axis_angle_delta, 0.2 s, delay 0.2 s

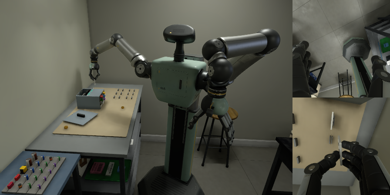R -40 -875 185, 5 -5 -100, 69 -72 7, 1, tips 0 -11 145, 23 9 147, 0 8 146, -23 7 147. L 495 341 330, 0 0 -100, 0 -100 0, 126, tips 0 76 145, 23 -74 147, 0 -74 147, -23 -74 147. Base. Camera 1139 472 718, -77 -50 -39, -55 83 2

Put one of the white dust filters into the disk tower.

right position: 9.7 0.8 4.2; rotation: 0.02 -0.03 -1.00 6.2; gripper: 0.0; thumb: 0.0 0.8 -0.3; index: 0.0 -0.4 -0.2; middle: 0.0 -0.3 -0.1; ring: 0.0 -0.5 -0.2
left position: 0.0 0.0 0.0; rotation: -0.98 0.17 0.03 0.1
base: 0.0 0.0 0.0
